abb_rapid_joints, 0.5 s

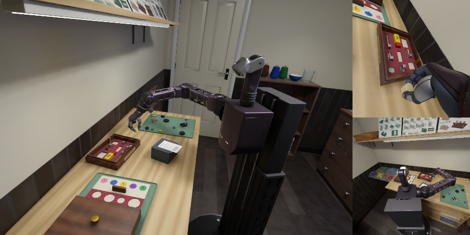R joints 91 71 -98 91 85 -55 9, 518 -362 89, -13 -4 -99, 97 21 -14, 15, tips 13 25 105, 21 53 106, 5 53 105, -8 35 49, -18 35 44. Torso joints 651. Base. Camera 566 743 669, -24 -88 -41, -97 22 8
MoveAbsJ [91.0,71.2,-97.6,91.1,84.7,-54.9,9.5], vmax, fine, tool0;
g_MoveTo 15.4;
Set_thumb [13.1,25.0,104.9];
Set_index [20.6,52.9,105.8];
Set_middle [5.4,53.1,105.1];
Set_ring [-8.0,35.4,48.5];
Set_little [-18.0,35.0,44.1];
Set_torso [651.2];
Set_base [0.0,0.0,0.0];

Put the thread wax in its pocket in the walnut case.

MoveAbsJ [84.9,59.3,-97.0,84.0,87.2,-51.0,2.6], vmax, fine, tool0;
g_MoveTo 0.4;
Set_thumb [14.5,34.0,102.8];
Set_index [19.6,47.2,104.6];
Set_middle [5.3,49.7,103.9];
Set_ring [-8.1,34.6,49.0];
Set_little [-17.8,35.0,44.0];
Set_base [0.0,0.2,0.0];
